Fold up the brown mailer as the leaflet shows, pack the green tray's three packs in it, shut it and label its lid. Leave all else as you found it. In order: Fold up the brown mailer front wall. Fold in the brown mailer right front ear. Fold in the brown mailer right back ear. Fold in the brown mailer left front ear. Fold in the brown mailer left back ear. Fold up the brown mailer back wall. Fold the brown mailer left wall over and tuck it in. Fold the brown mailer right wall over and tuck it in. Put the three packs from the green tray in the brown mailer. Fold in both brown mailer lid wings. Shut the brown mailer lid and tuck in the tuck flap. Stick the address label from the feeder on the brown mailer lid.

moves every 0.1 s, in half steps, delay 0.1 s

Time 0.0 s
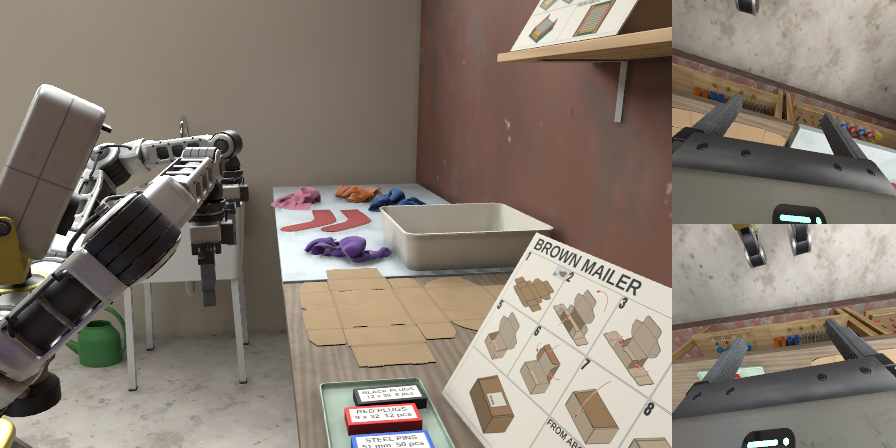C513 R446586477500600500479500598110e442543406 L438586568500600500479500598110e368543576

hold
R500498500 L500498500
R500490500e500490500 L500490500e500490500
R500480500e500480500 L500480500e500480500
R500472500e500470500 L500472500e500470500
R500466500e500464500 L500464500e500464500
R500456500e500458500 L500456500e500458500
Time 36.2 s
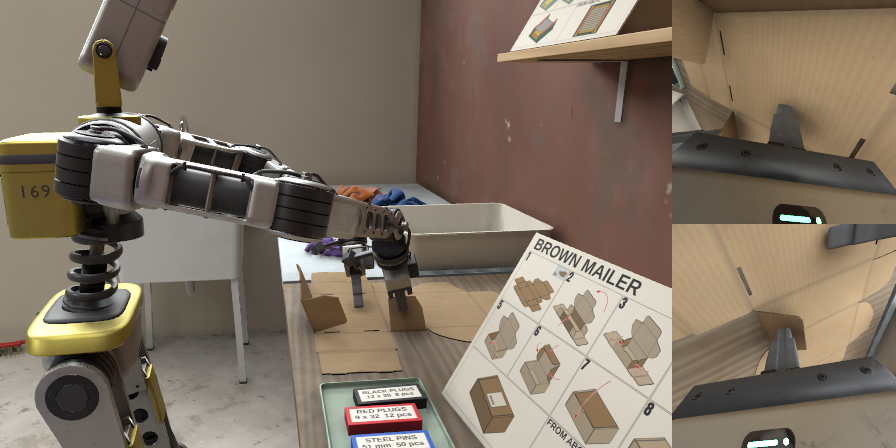C513 R535611521521590537493464593000e488542441 L513621545508584447508553585000e448547601

R497536526
R500528515
R502516506
hold
R502484491
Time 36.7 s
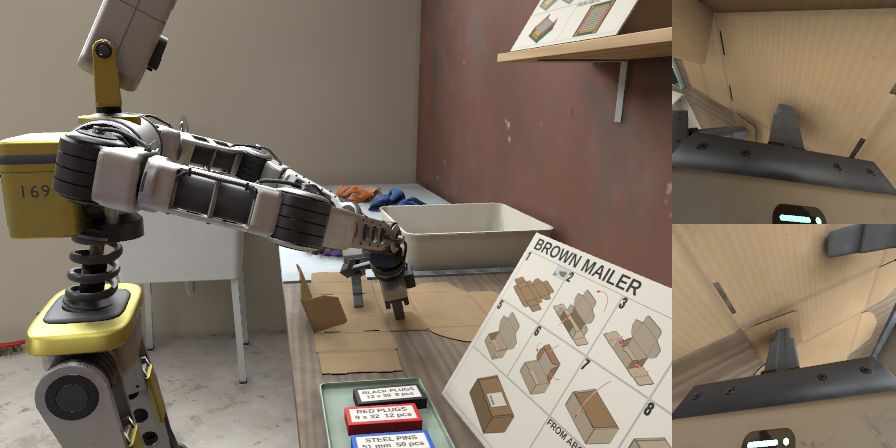C513 R534619527522590538493463593000e487547448 L513621545508584447508553585000e448547601

R504464478 L491516497
R506456457e507468452 L491500498
R505462440496500501500e505464446 L488482510503500503500
R500486423490500501500 L481476548512494505500
R488508418485500500500 L472474588521486506500
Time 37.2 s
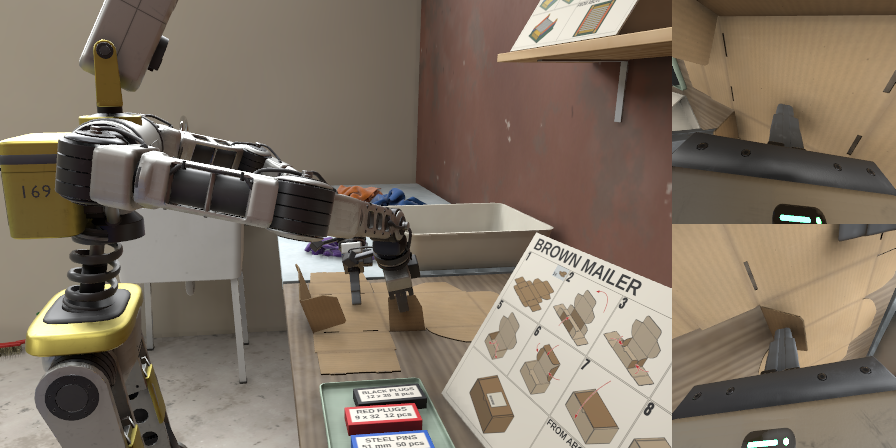C513 R535610517522591536493465593000e488541439 L512618547507585449506551586000e447545602

R458518435480498502500 L466478604526484509500
R431518466476498505500 L462482603526486509500e466454539
R428518509481498506500 L453492600525490505500
R439516548487498504500 L443500596523496501500
R451514573491500505500 L436506592523498499500
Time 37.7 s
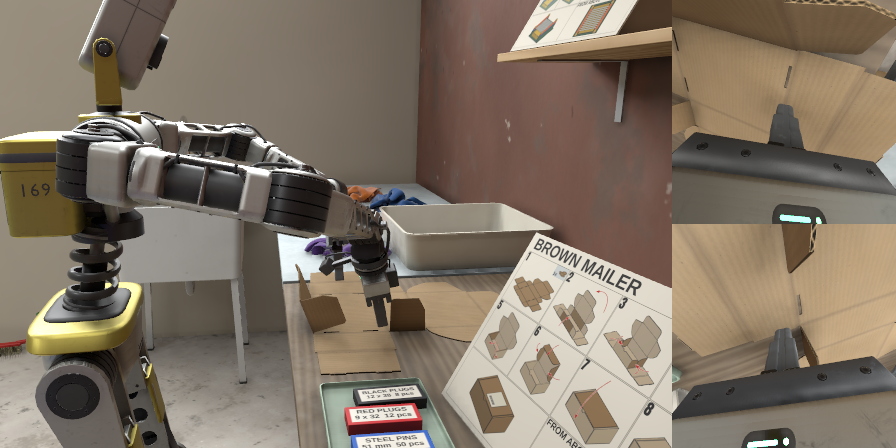C513 R522614508519596521493480598000e487537432 L501614574507595470493530595000e437534614

R458512584493500504500 L432506585522498498500
R453512581489500505500e500508590 L420508566518500499500
R446516570488498508500e496504585 L409508544513500500500e424486531
R465528542 L402514513506500500500e426492526
R488540514 L408518479e441500518
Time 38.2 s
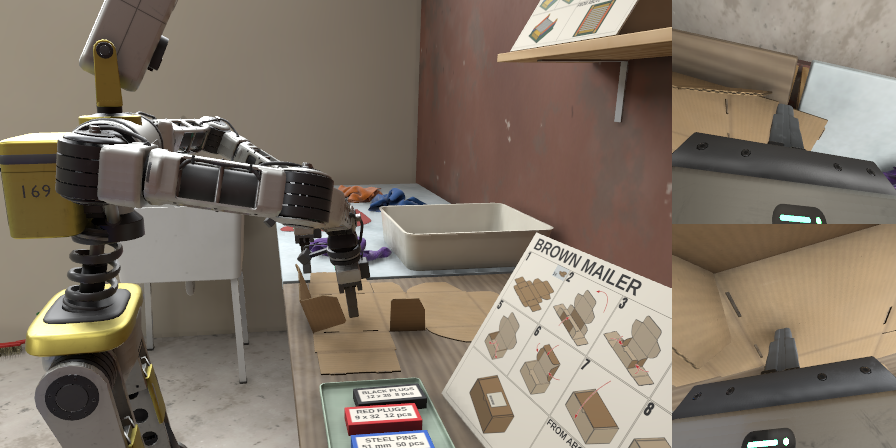C513 R509618528513598512492489599000e488540453 L479616591509599486493515599000e418530624

R499530498 L448526438
R499520498500500500500 L492530417501500502500
L509524441
hold
hold
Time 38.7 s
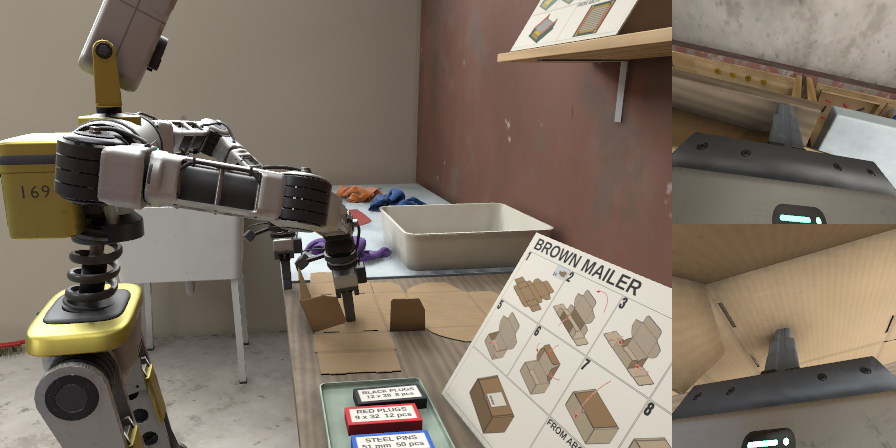C513 R508621529514598512493489599000e487542456 L471621577508599487493514599000e417532625

L502500501
L507500504
L534496515496500499500
L562490525494500500500
L579484518489500499500
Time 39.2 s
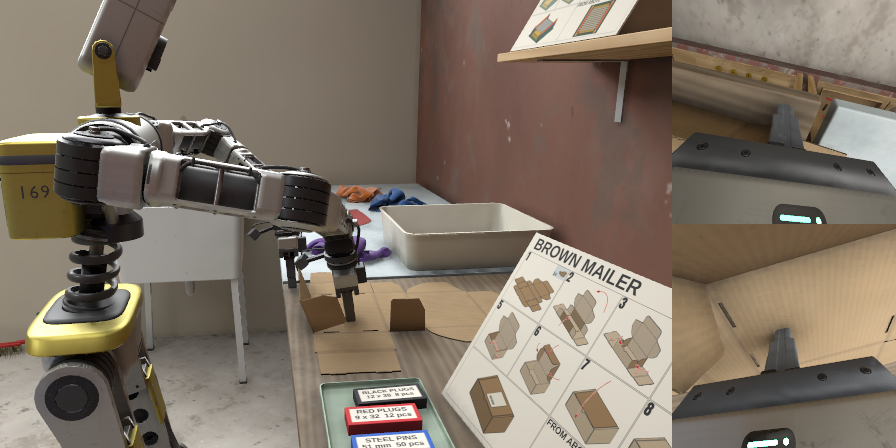C513 R508621529514598512493489599000e487542456 L475621580509598485493516598000e418532624

L582478501485500498500
L576478475481500499500
L565478453482500501500e549500475
L547486442482502503500
L530492439482502503500
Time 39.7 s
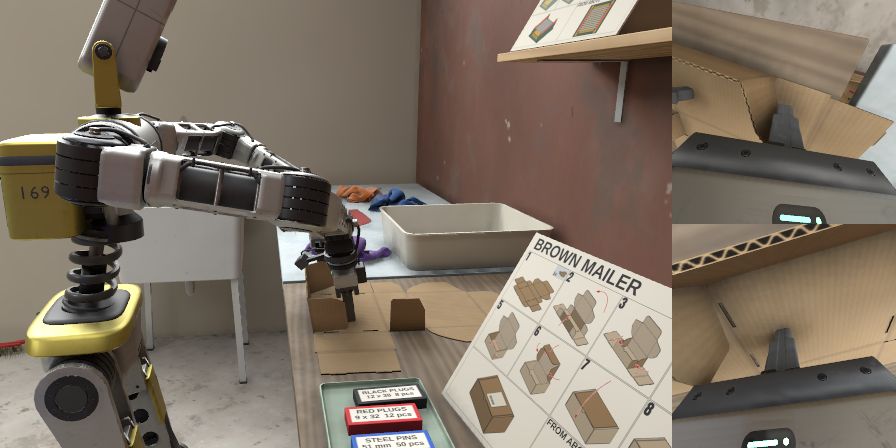C513 R508621529514598511493489599000e487542456 L494615574508595471493530595000e429533619

L509500439487502504500
L497504442493502504500
L484510448497502505500
L475512457
L472514471
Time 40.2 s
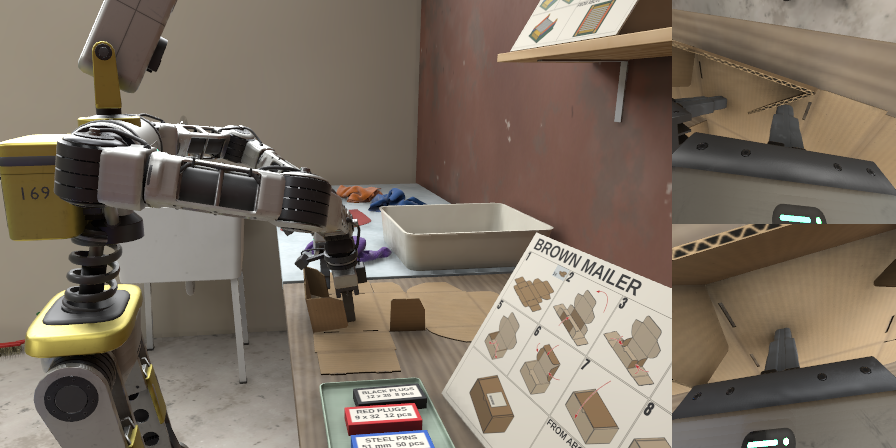C513 R508621529514598512493489599000e487542456 L494616559504593463493537593000e436535615

L478512484
L487508491
L496504499
L514496512e505496496
L531490528e505494496
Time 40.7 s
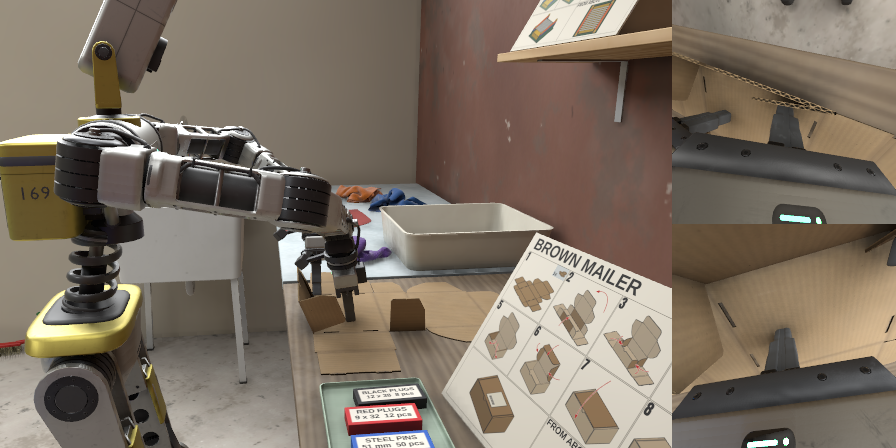C513 R508621529514598512493489599000e487542456 L489617556504593463493537593000e435536615

L536488543499500498500e500496500
L529492556501498496500e490498507
L515496562507498496500e479494515
L501500565513498494510e476486518
L501502573520496490508
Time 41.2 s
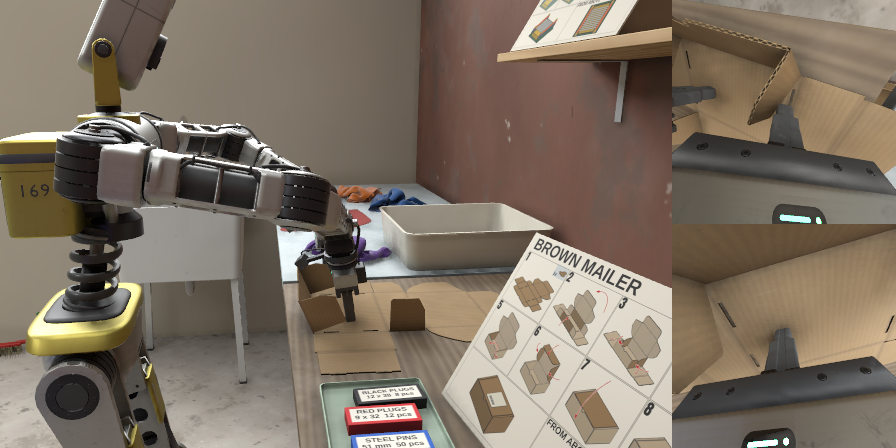C513 R508621529514598511493489599000e487542456 L496615567506593465493536593000e434534616

L515502579525494486509
L551502566526496484500
L587500547524496482508
L609502528517496489500
L612506519509498495508e576516440
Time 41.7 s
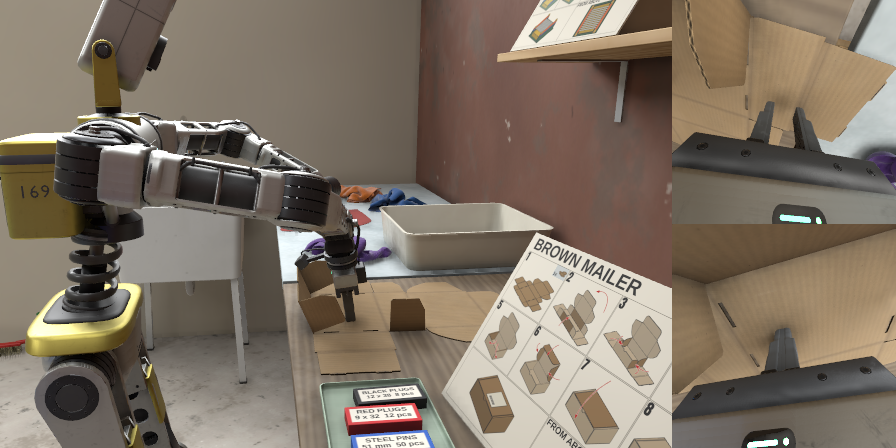C513 R508621529514598512493489599000e487542456 L508614585521597487493515599028e433532617

L607508510504500499500e575524430
L600508507504500499500e574530419
L570510504
L534506500
hold
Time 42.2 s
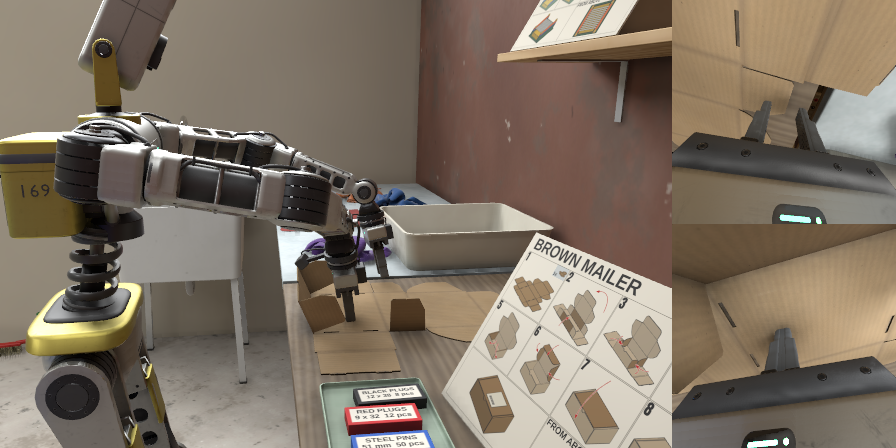C513 R508621529514598512493489599000e487542456 L531616588522597491492511599036e451538599

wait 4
L502504501
hold
hold
L502504499
L503518497
L504530493
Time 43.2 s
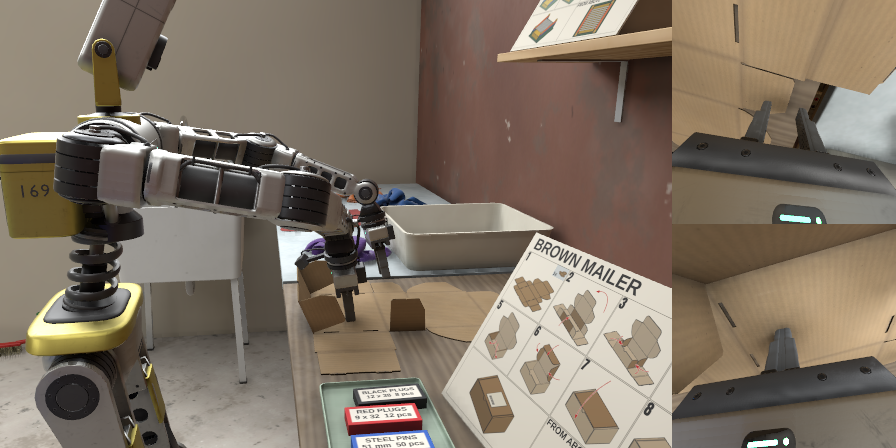C513 R508621529514598512493489599000e487542456 L532616588522597491492511599036e452539598

L502528487
L504518484
L504510484
L502508480
L502506480
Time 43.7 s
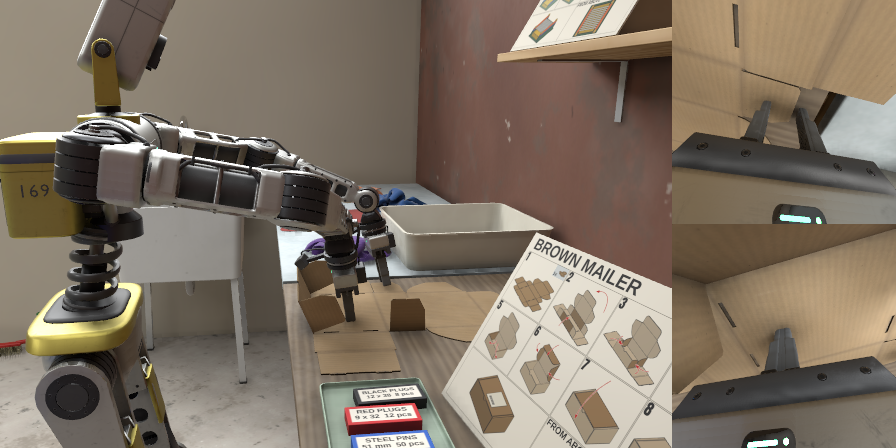C513 R508621529514598512493489599000e487542456 L532621586522597491492511599037e453542595

L502504487
L502500491
L502492491
L503480489
L502472487
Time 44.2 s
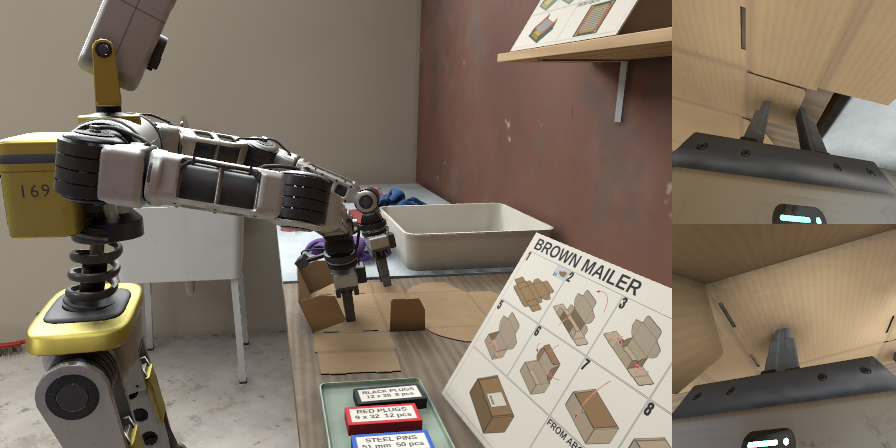C513 R508621529514598511493490599000e487542456 L532620584522597492492510599037e453541595

L503468482
L504468478
L503472476
L502478480e502480501
L501482498
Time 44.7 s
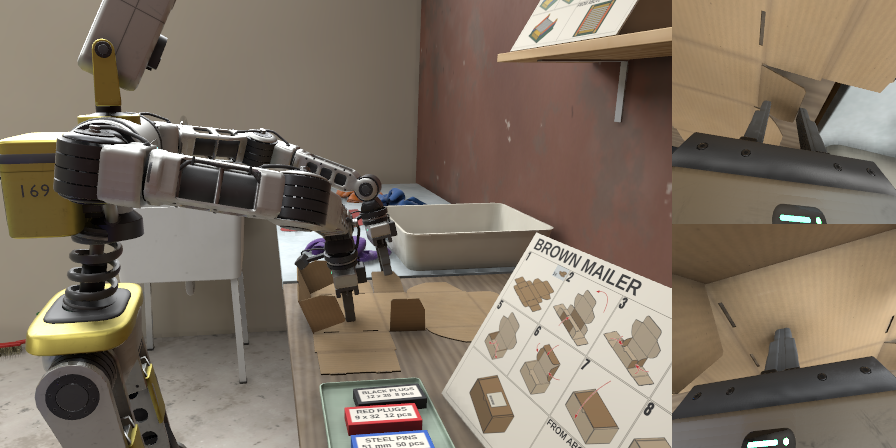C513 R508621529514598511493490599000e487542456 L532612582522597492492510599037e453536597

L500492515494500502500
L500534529485500498500
L499574532477500494500
L500562521484500496500
L502524506
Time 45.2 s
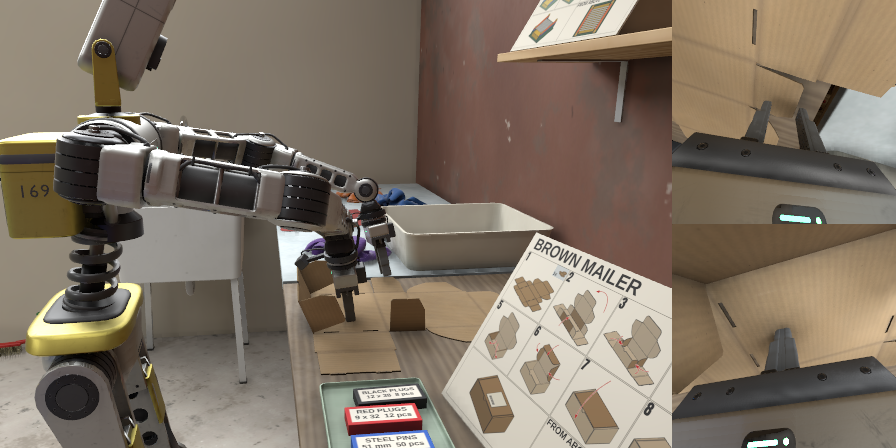C513 R508621529514598512493489599000e487542456 L532617585524596482493520598036e451541598

hold
L501502502500500500500
hold
hold
L503504489
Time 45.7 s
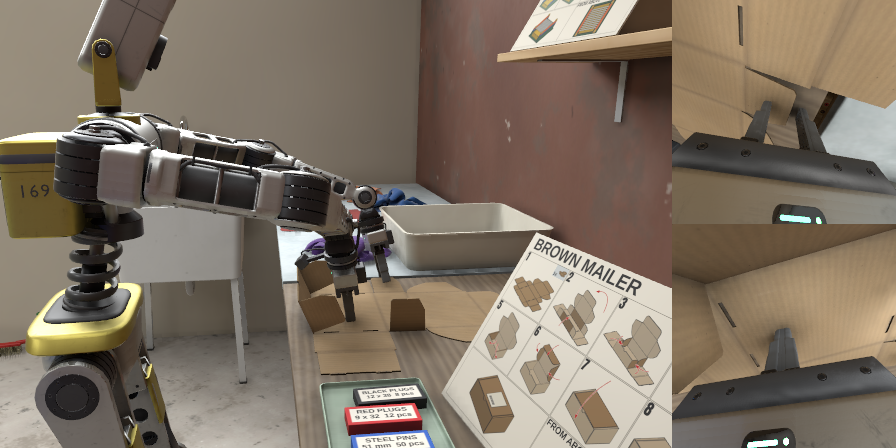C513 R508621529514598511493489599000e487542456 L532620586524595480493522597036e451543598

L504506478
L504498478498500501500
L502486487496500499500
L503474482494500502500
L503466476493502504500
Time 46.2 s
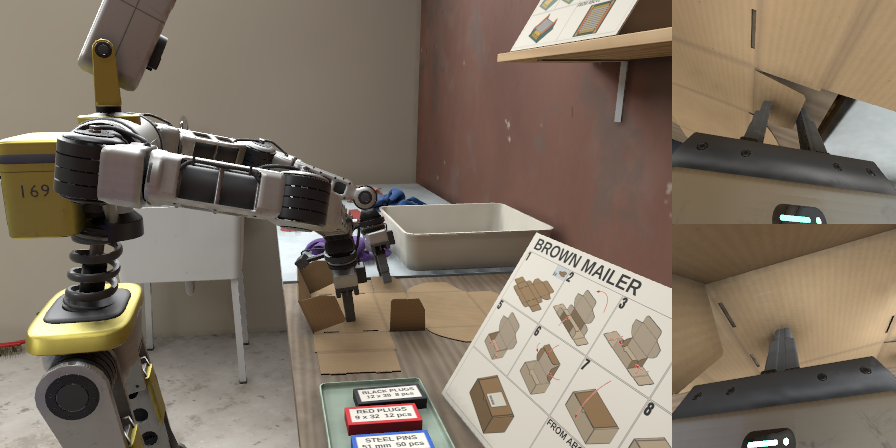C513 R508621529514598511493490599000e487542456 L532618583525595479493523597037e451542598

L505466467490502503500
L505470461490500501500e504482501
L506476450492500500500e507480496
L507478439
L506488438494500500500
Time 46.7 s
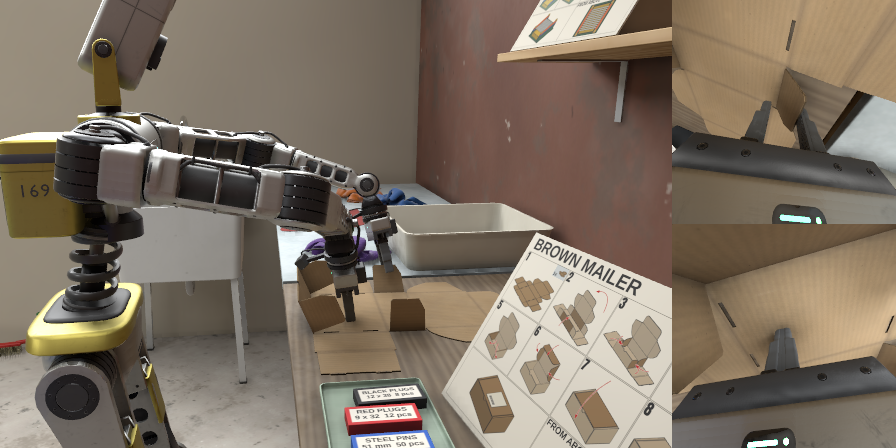C513 R508621529514598511493490599000e487542456 L533610577523594474492529596036e452538598

L506498442494500500500
L504512444494500500500
L505522448494500500500
L506532457
L504538465
